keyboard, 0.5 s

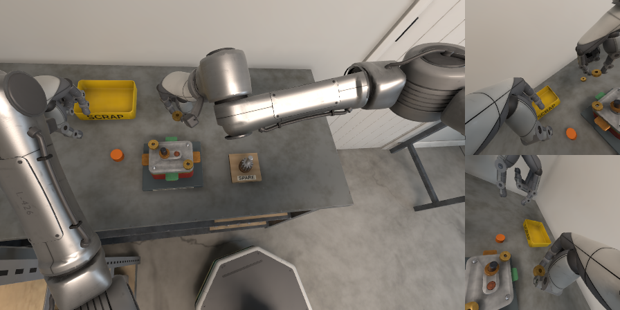R -63 502 325, 0 100 0, -81 0 59, 10, tips 16 33 134, 16 69 135, 7 49 67, -11 46 60. L -254 459 260, 11 99 1, 0 1 -100, 24, tips 14 -23 134, 16 -79 135, 7 -47 80, -11 -44 71. Base. Camera 1506, 14 91 40, 99 -15 0

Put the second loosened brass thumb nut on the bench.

R> d20 f83 w46 x10 index 0 -1 -1
